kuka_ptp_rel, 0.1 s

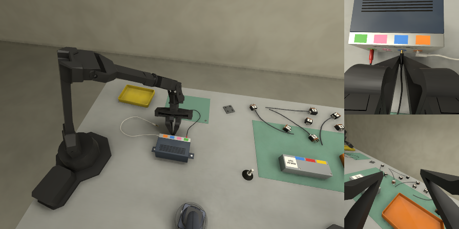R joints -69 -7 145 75 101 21, 297 -551 203, 78 63 -3, 60 -73 33, 66. L joints 41 21 104 27 72 38, 273 166 33, -47 -17 -87, -19 98 -9, 6. Camera -90 28 659, 57 23 -79, 37 -93 0

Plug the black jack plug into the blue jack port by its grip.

L: PTP_REL {A1 0.01, A2 -0.11, A3 0.16, A4 0.07, A5 -0.16, A6 0.00}
L: GRIP(0.0)
